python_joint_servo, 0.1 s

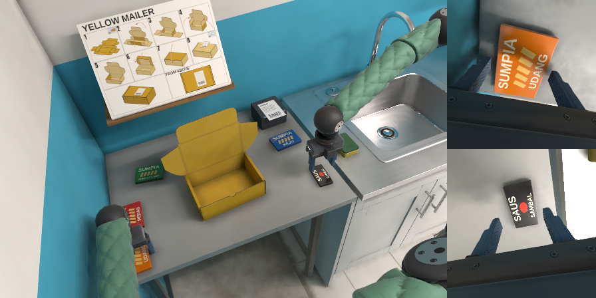R joints 95 28 -107 121 86 -75 110, 581 26 66, 0 0 -100, -28 -96 0, 66. L joints 45 79 -53 93 82 -83 0, 678 711 20, 0 0 -100, -20 -98 0, 93. Torso joints 739. Base. Camera 70 628 956, 64 -29 -71, -52 -84 -12
right.servo_j([1.654, 0.484, -1.865, 2.119, 1.493, -1.309, 1.923])
right.gripper.move(0.066)
left.servo_j([0.789, 1.386, -0.928, 1.622, 1.431, -1.444, -0.005])
left.gripper.move(0.093)
torso.move(0.739)
base.move(0.000, 0.000, 0.000)

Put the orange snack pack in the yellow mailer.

right.servo_j([1.654, 0.485, -1.865, 2.121, 1.492, -1.309, 1.924])
left.servo_j([0.785, 1.384, -0.930, 1.621, 1.427, -1.437, -0.004])
